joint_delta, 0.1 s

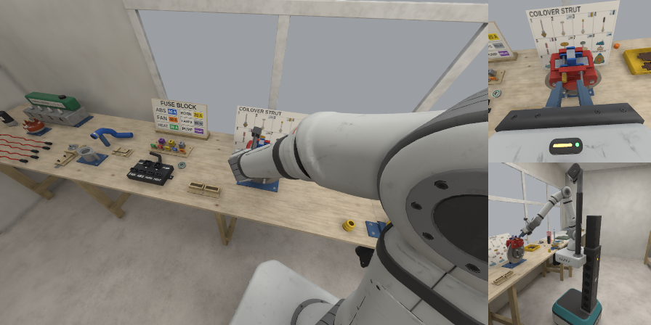R joints -62 10 128 -90 33 -59, 406 386 302, 75 23 -63, 30 -96 0, 28. Torso joints 515. Base. Head 31 48. Camera -9 191 765, 58 34 -74, 51 -86 0

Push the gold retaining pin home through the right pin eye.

R490466558448514565500 B500500500
